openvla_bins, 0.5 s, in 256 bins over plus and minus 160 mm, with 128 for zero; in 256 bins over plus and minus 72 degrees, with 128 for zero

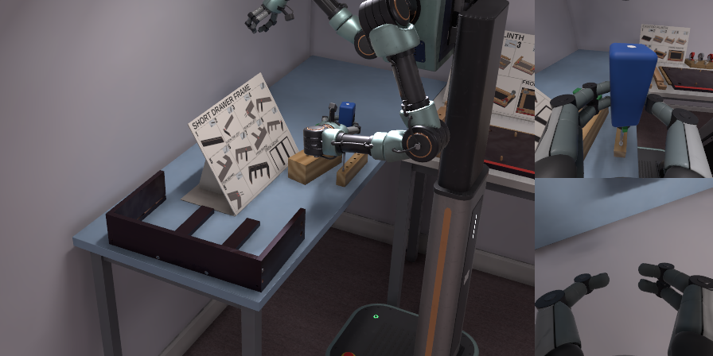R -40 -478 2589, -58 69 42, -51 9 -85, 36, tips 0 -27 129, 12 26 131, -12 26 131. L 230 -162 2362, 42 -26 87, 90 21 -37, 35, tips 0 29 146, 12 -23 145, -12 -23 144. Base. Camera 1270, 0 -86 -51

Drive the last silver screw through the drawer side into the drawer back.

128 128 128 128 128 128 72 128 128 128 128 128 128 128 128 128 128 128 128 128 128 128 42 128 128 128 128 128 128 128 128 128 128 128 128
